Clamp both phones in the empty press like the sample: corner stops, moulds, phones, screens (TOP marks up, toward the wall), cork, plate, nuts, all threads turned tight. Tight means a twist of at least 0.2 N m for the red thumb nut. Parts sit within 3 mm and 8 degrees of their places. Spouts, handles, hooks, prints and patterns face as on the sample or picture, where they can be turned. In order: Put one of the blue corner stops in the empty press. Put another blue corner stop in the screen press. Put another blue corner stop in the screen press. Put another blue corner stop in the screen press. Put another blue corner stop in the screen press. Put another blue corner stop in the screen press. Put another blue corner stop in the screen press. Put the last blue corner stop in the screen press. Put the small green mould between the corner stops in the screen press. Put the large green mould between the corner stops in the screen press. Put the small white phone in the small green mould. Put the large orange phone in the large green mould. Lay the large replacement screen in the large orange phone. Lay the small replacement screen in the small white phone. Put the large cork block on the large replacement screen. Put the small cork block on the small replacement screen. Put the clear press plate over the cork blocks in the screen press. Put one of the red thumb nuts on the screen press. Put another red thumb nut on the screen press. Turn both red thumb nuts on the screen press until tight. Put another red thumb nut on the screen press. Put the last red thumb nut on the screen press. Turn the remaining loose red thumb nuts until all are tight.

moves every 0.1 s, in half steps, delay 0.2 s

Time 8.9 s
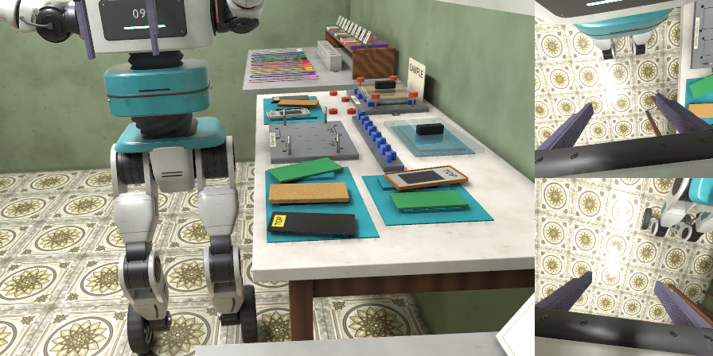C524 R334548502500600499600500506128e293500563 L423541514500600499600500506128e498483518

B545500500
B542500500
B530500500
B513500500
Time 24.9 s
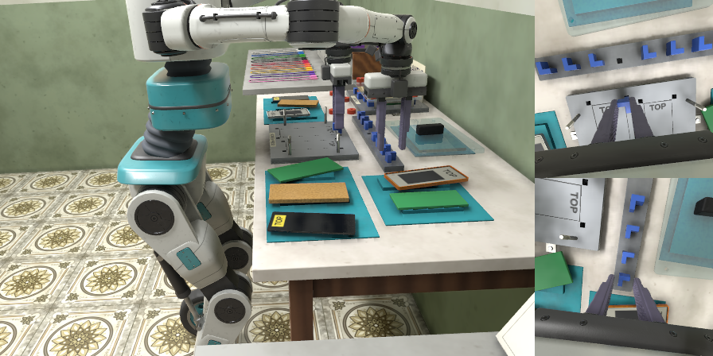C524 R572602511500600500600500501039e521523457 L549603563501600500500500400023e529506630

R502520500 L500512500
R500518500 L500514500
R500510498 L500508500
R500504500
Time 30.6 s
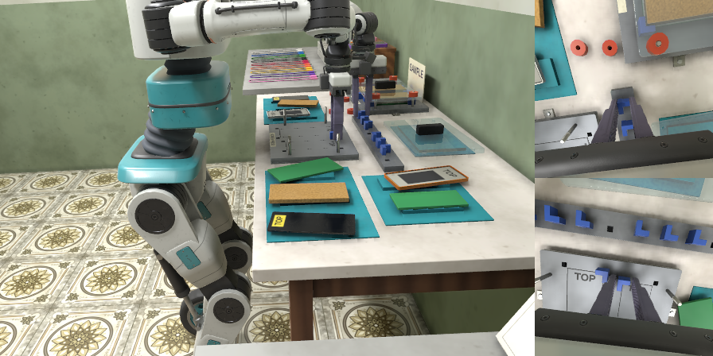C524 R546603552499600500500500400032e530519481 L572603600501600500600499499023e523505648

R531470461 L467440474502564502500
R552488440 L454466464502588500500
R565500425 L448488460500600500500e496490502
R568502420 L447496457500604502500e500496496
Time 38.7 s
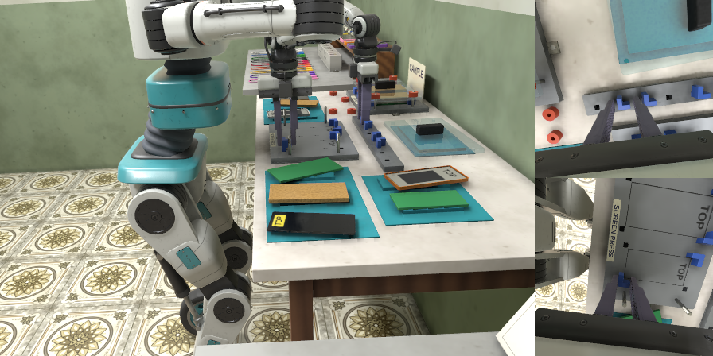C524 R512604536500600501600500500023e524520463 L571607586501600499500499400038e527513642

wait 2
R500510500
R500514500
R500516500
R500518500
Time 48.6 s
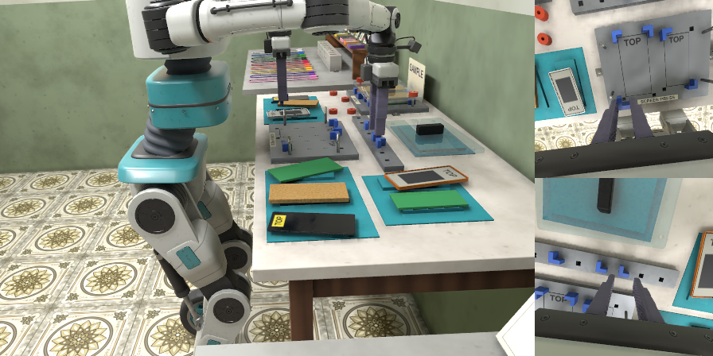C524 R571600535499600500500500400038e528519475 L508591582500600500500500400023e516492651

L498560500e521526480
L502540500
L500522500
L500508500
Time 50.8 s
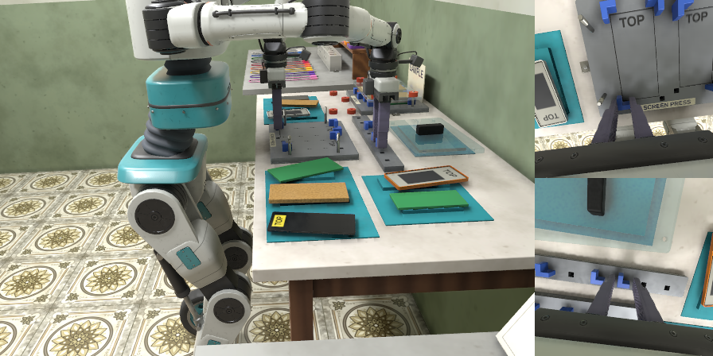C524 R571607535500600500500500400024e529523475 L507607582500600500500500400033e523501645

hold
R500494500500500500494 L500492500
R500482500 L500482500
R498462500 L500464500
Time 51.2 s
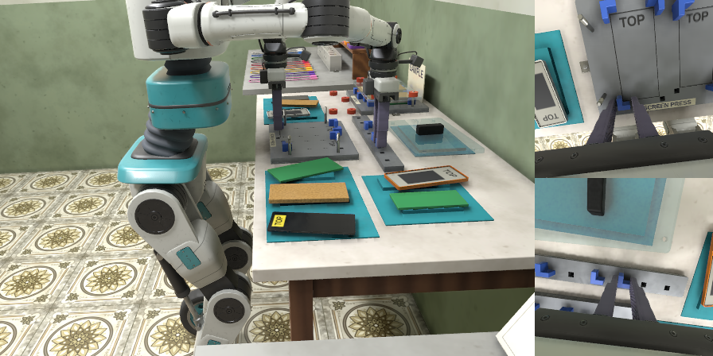C524 R571606535500600500500500400024e529523475 L507606582500600500500500400032e523501645

R494440499 L500442500
R480426496 L502430502500502500500
R463422488 L505436505500506500500e471462523
R444432483 L521454509500516500506
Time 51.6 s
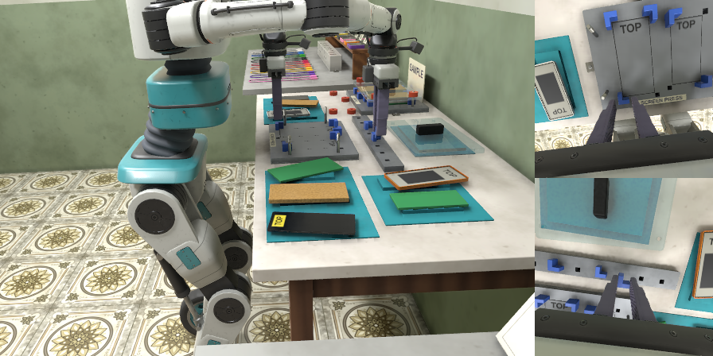C524 R568593534501600500500500400023e528517473 L508593582500600500499500400032e518495649

R429454483 L542474517500528500500
R421476488 L561490526500542502500
R418490494e482482468 L575498529502552500500
R419498502 L581502526502558500500
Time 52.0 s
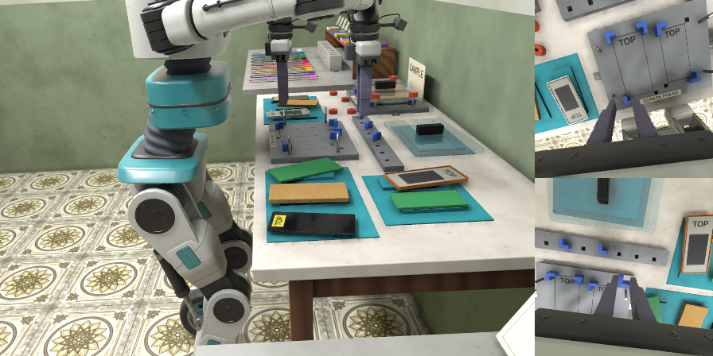C524 R553584531501600500500500400023e523510463 L518588586499600500475499403038e514494656

R418502510 L584502518500560500500
R418502524 L585500510500560498500
R419504535 L584500502500560498500e516512486
R418512545 L586500490500560498500e523510473
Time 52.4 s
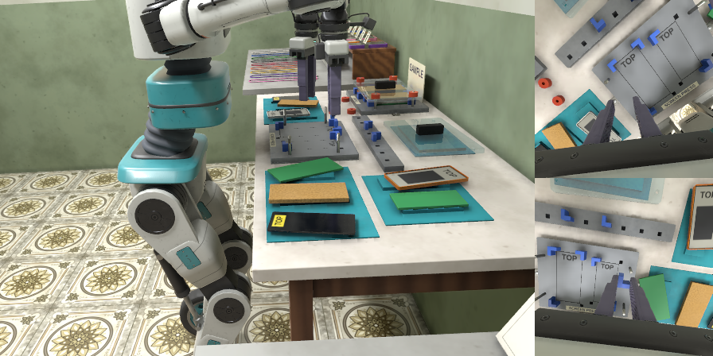C524 R535584535501600500500500400023e521507461 L537588589499600500435500424038e515499659

R417528552 L585500482500560498500e529514463
R423546557 L584508472500560498500e534520454
R429562556 L585522464500560498500e539528444
R444564546 L584536458500558498500e540536438
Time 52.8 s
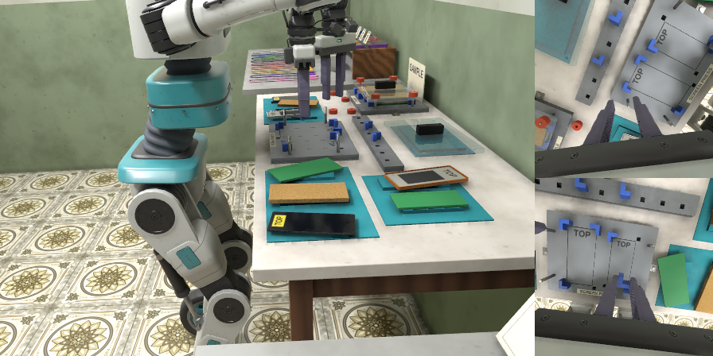C524 R520590545501600499500499400023e526508472 L553589586499600500411500454038e521503651

R464554530 L578548455498556498500e536540436
R482536514502500500500 L563548459498546498500e530540439
R495518505 L542536471500530498500
R500508500 L524520485500516498500
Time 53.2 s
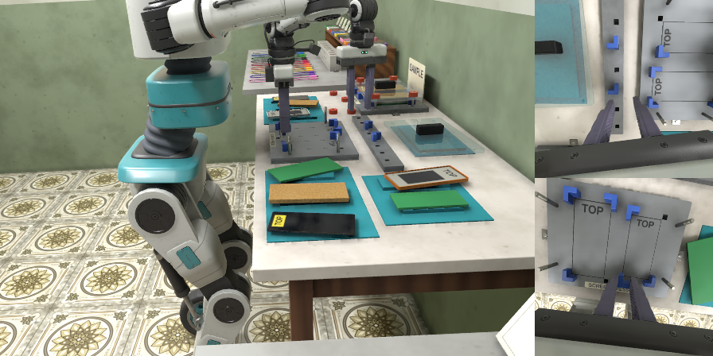C524 R511602552500600500500500400023e529513482 L570599576499600500400499495038e529511637

R500502500
L502502498498502498500
hold
hold
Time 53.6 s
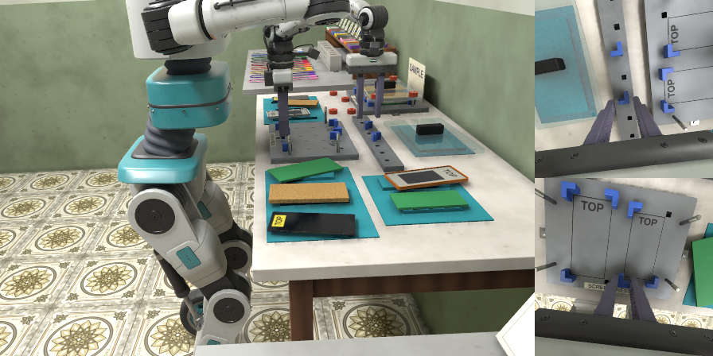C524 R511602552500600500500500400023e530514483 L572600575500600500400500500038e530514633

R500502500 L500504498
R500506500 L500508498
R500510500 L500514500
R502512500 L500518500
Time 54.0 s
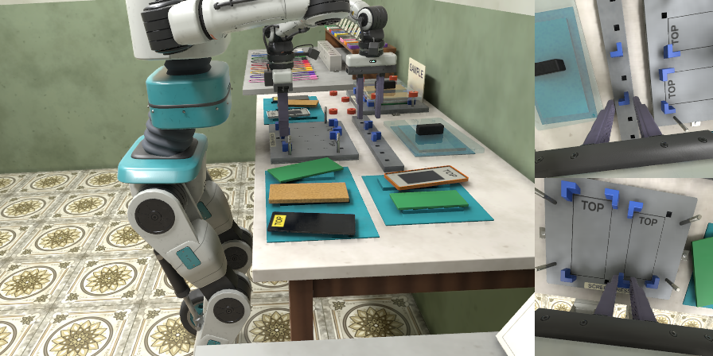C524 R511603552500600500500500400023e530515483 L572601574500600500400500500038e530514633

R502514500 L500520500
R500514500 L500520500
R500512500 L500516500
R500508500 L500512500
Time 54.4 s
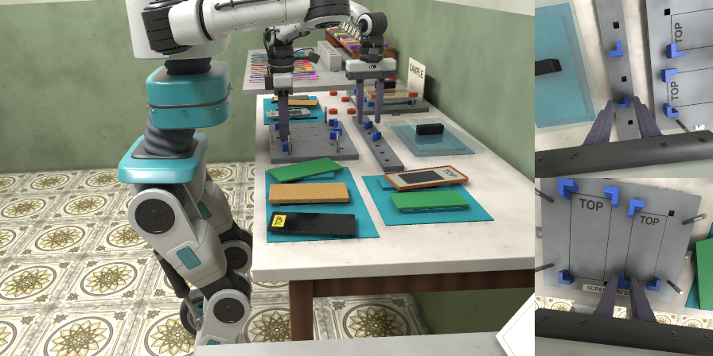C524 R511606552500600500500500400023e530516483 L572606574500600500400500500038e530516633

R500504500
hold
hold
R500500500500500500510 L500500500500500500481
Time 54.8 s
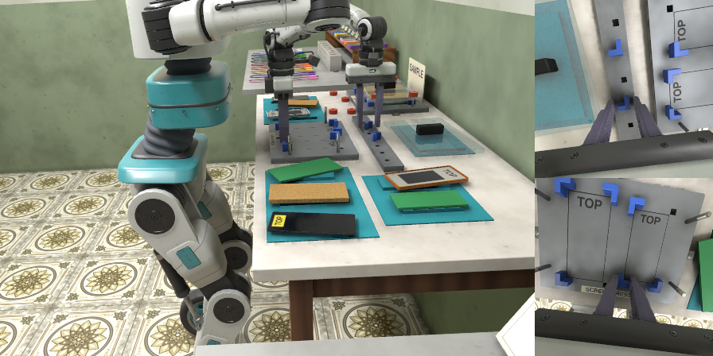C524 R511607552500600500500500400023e530517483 L572607574500600500400500500038e530517633

R500500500500500500509
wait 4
R500498500 L500498500
R500490500 L500488500500500500494
R500476500 L500476500
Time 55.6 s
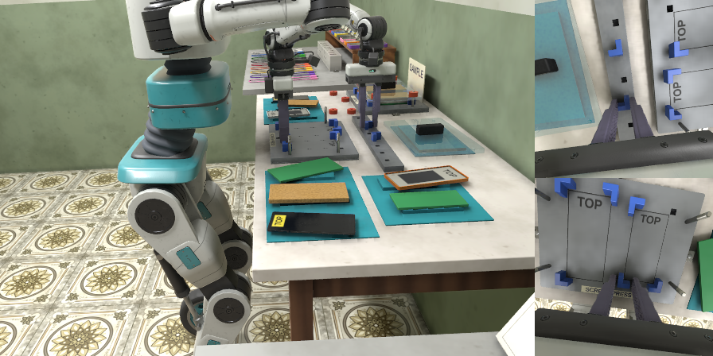C524 R511607552500600500500500400032e530517483 L572607574500600500400500500024e530517633

R500456498 L498456502500498500500
R505440495500504500506 L491438505500494500500
R518434486500514500500 L476426513500484500500
R533440474500524500500 L457426521500472502500
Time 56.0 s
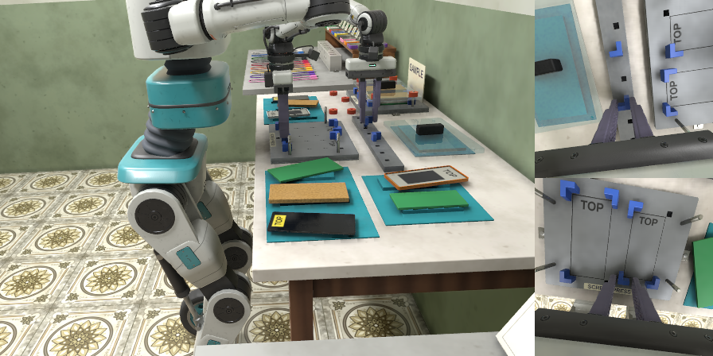C524 R511599552500600500500500400032e529512481 L572600575500600500400500499023e529512635

R551458460500538500500e480472447 L442442529502458502500
R566476452500548500500 L430460532502450502500
R574490453500554500500 L424480529500448502500
R576498457498556502500 L423494523500448502500e471474543
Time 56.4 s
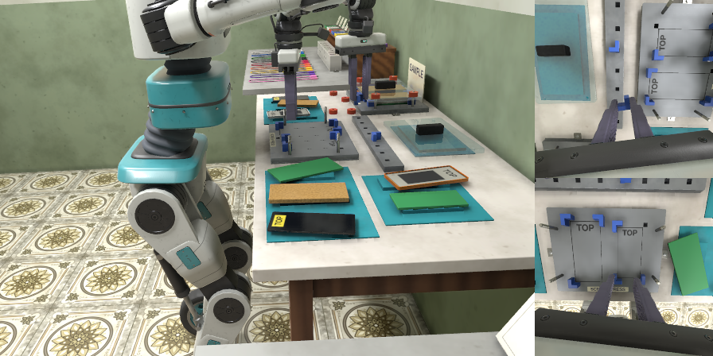C524 R520588545501600500477501403038e525506470 L562586580500600500403500474023e523503645

R575502467498556502500 L424502515500446502500e474474531
R575502477500554500500 L425502505500446502500
R576500489500554498500 L424500493502446502500
R576500501498556498500 L426500483502448502500
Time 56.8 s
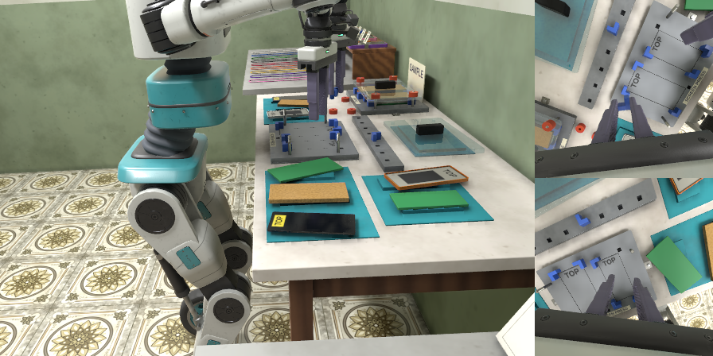C524 R536588537499600500439500420038e523507464 L545584584500600500421500438023e518498653

R575504513498556498500 L425500471500448500500
R574510523500554498500 L424502461498446500500
R575522533500554498500 L425512453500446502500
R574536541500554498500 L426524445500446502500e520478434
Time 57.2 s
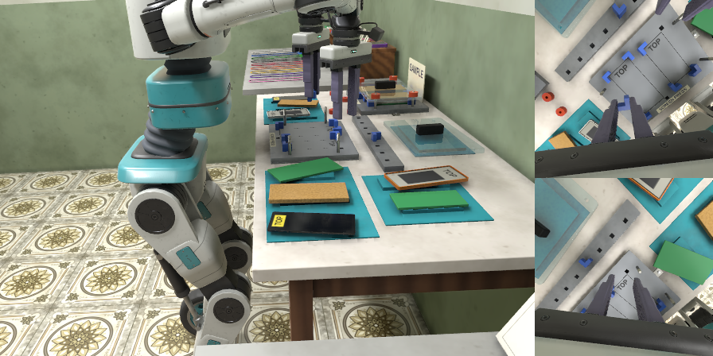C524 R555589538500600500410500457038e526509470 L526584578501600500456500410023e518493649

R567546544500550498500 L432542443500450500500e526486421
R556548539500542498500 L440556448498456500500e528504419
R539534529500528498500 L454560460498468502500e525516430
R522520517500514498500 L473554475498480502500
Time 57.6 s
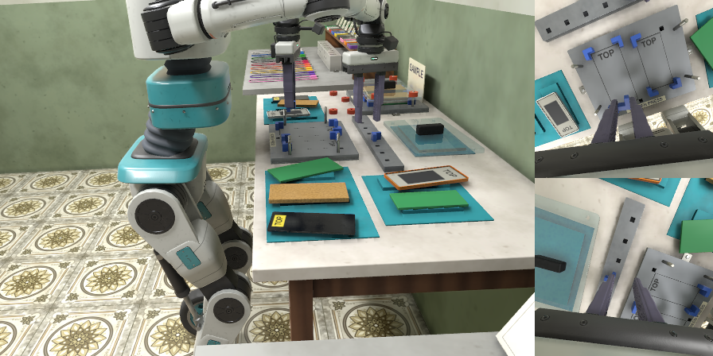C524 R569597547499600500400499493038e530515485 L511593567500600501491501400023e523491632

R509508507 L487540488498490500500
R502502502500502498500 L498524498
L500512502500500500500
hold
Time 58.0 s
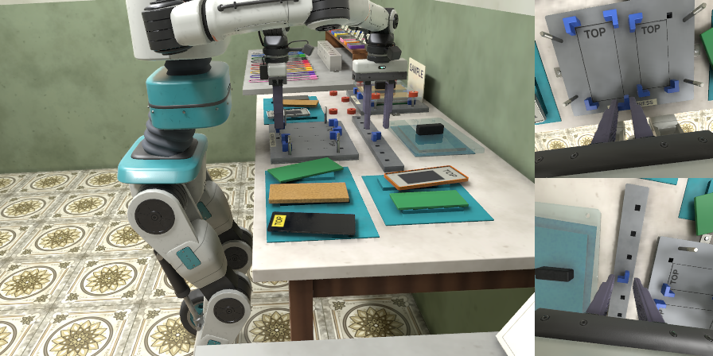C524 R572600549500600500400500500038e531518489 L508602564500600500500500400023e526494625

hold
hold
R502504500502498500500 L500502498
R502508500 L500506498
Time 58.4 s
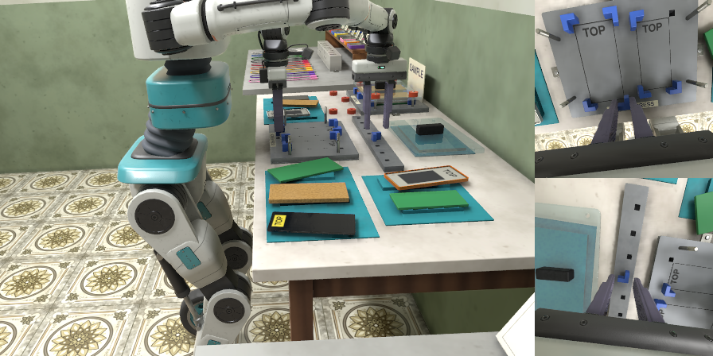C524 R572600549500600500400500500038e531517488 L508602564500600500500500400023e526495624

R502514500 L500510498
R500520500 L500512500
R500522500 L500514500
R500522500 L500514500
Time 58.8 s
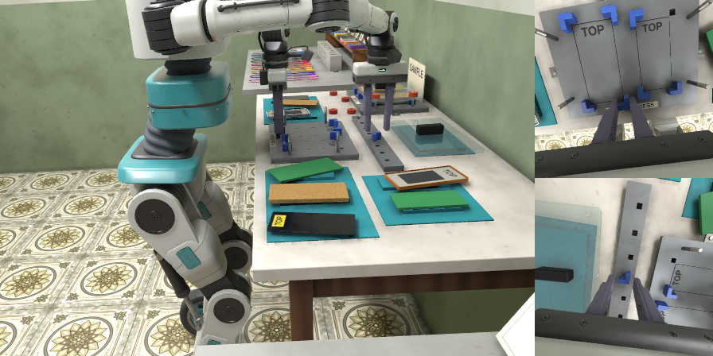C524 R572603549500600500400500499038e531519488 L508604563500600500500500400023e527496623

R500516500 L500510500
R500510500 L500506500
R500506500 L500504500
hold
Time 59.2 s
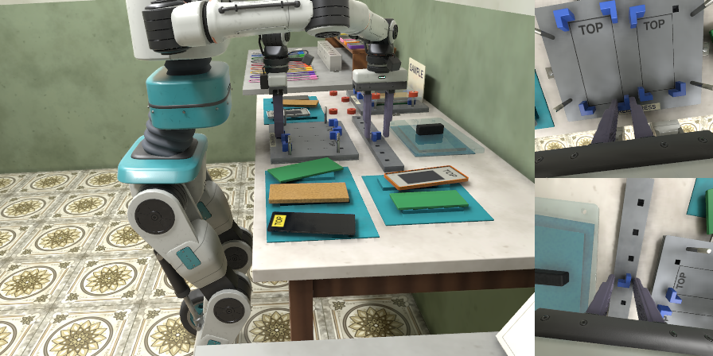C524 R572607549500600501400500500038e531521489 L508607563500600500500500400023e527497623

R500500500
hold
R500498500500500500481 L500502500500500500510
L500502500500500500509
R500500500
hold
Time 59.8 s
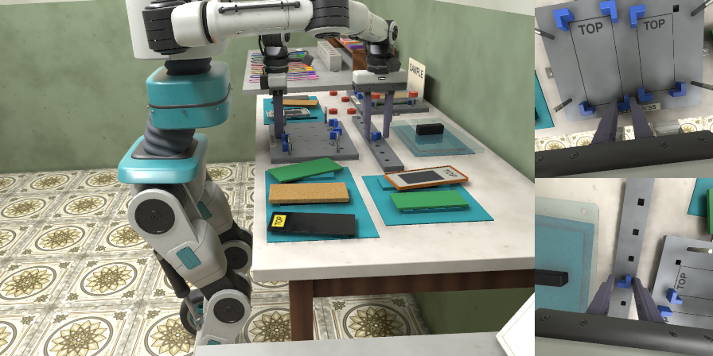C524 R572607549500600500400500500038e531521489 L508607563500600500500500400032e527497623

hold
hold
R500498500 L500496500
R500486500500500500494 L500486500
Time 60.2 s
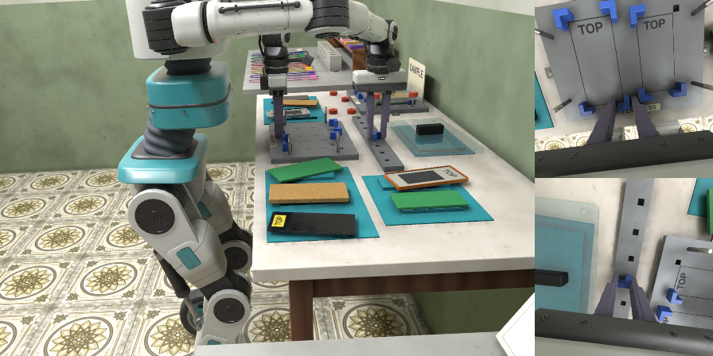C524 R572607549500600500400500500024e531521489 L508607563500600500500500400032e527498623

R500472500 L500470502
R498464498500494500500 L501444506
R494462497500482500500 L502426514500500500540
R485476494500456500500 L506430537500498500540
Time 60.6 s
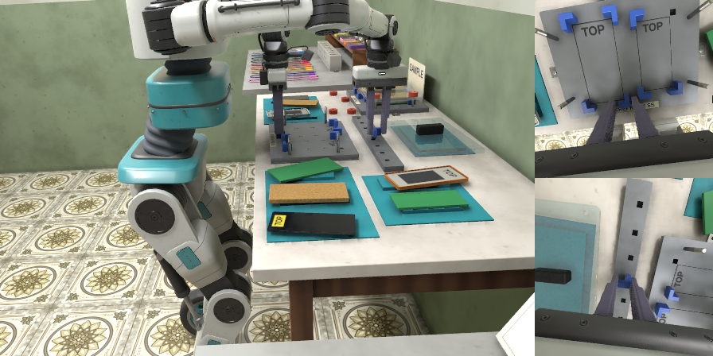C524 R572601549500600501400500496024e531519488 L508598564500600500500500400032e525494626

R479492491500430500500 L509446561500498500540
R475498489500414500500 L512470582500496500540e458488598
R471500486500408502500 L515490594502496500522e453500603
R471502486500406502500 L514498598502496502500e445514604
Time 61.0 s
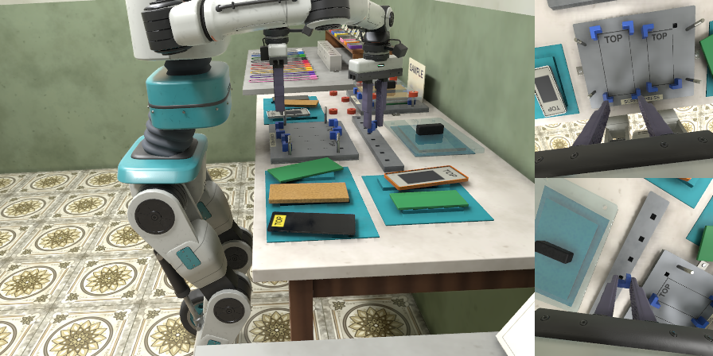C524 R568598547500600501412500453024e530517483 L510588576501600499502499400077e517488644

R471502486500406502500 L514502598e437524603
R471500486500406500500 L514504598502496500500e432532599
R471498486500406500500 L514510598
R472500484500406502500 L516528599502496498500e425572590
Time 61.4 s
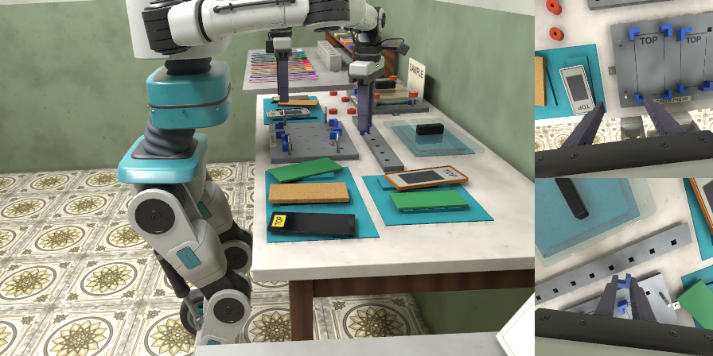C524 R561599544500600500473500404023e529517478 L513588600500600499505499400080e504493667

R471500486500406502500e494496479 L515546596e423594583
R473500487500406500500e493494477 L512554586502496500500e432592560
R471500486500406500500 L510550570e445566538
R472500484500406502500 L507534543
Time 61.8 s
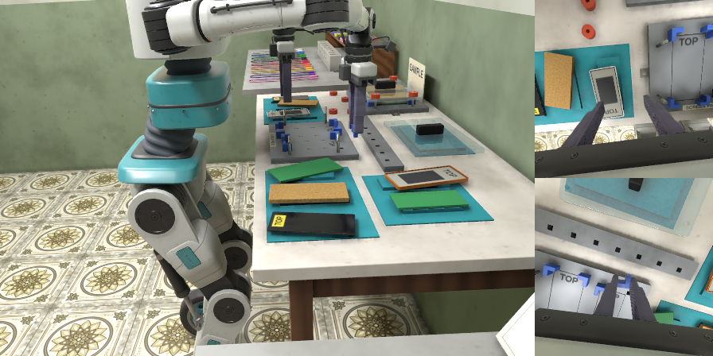C524 R555598541500600500542500409023e528517473 L516598619499600499507499400080e487511685

R472500484500406502500 L504516519
R471500486500406502500 L503504506
R473502487500408500500
R477504489500418500500
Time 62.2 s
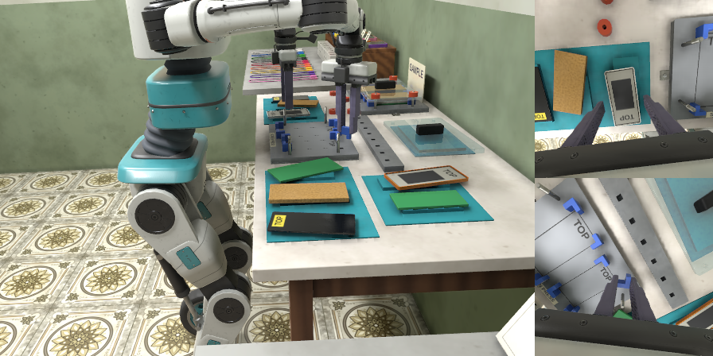C524 R549598538500600499591500459023e526517469 L517601623500600500507500400080e482516688

R479508491500432502500
R487514494500458502500
R494518497500484500500
R498514500500496500500
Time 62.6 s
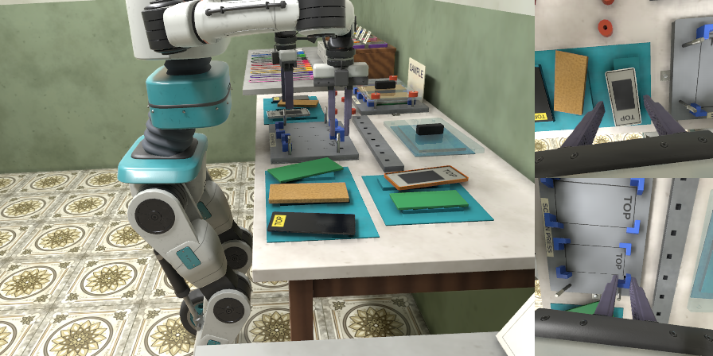C524 R545600536500600499600500498024e525519466 L517601623500600500507500400080e482516688

hold
hold
hold
R502502500502500500500
R502506500
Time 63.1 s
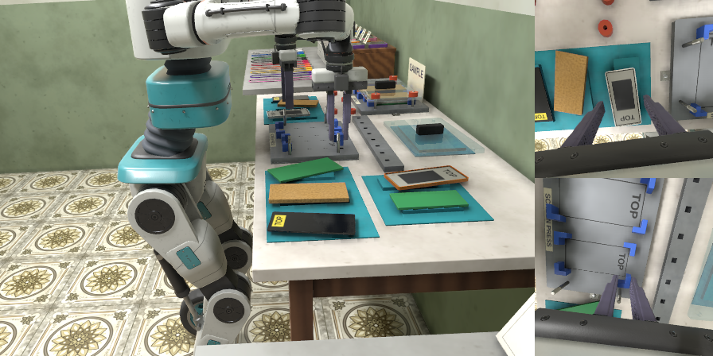C524 R545602536500600499600500500024e525520466 L517601623500600500507500400080e482516688

R502510500
R500514500e500498500
R500516500
R500514500
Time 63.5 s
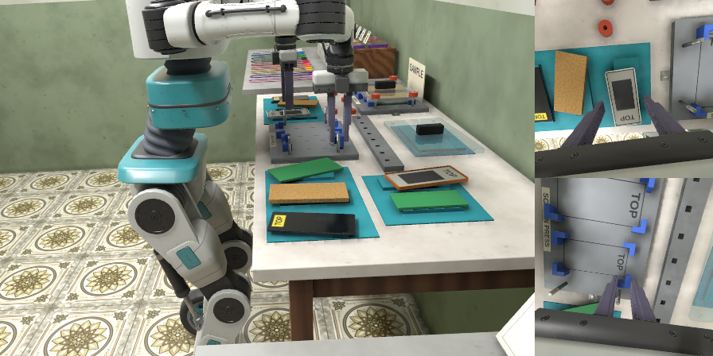C524 R545605536500600500600500500024e525520465 L517601623500600500507500400080e482516688

R500512500
R500508500
hold
hold
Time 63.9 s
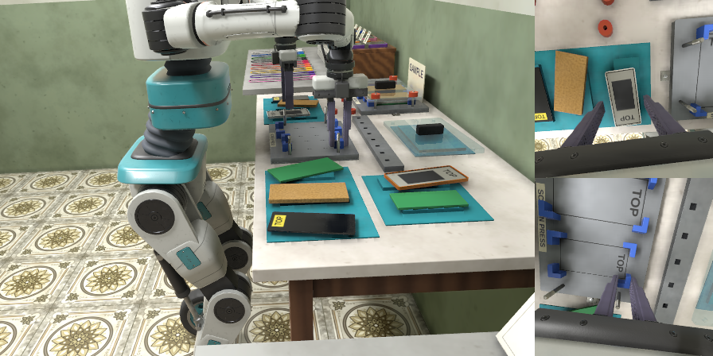C524 R545606536500600500600500500023e525521466 L517601623500600500507500400080e482516688

R500502500500500500510
R500502500500500500509
hold
hold
R500492500
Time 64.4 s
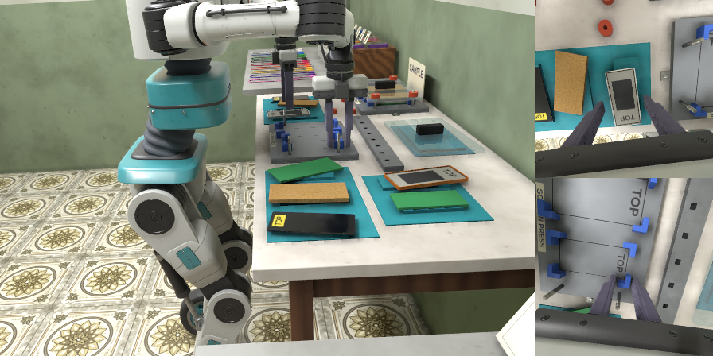C524 R545607536500600500600500500033e525521466 L517601623500600500508500400080e482516688

R500480500
R500458498
R503434494500502500500
R508424483500510500540
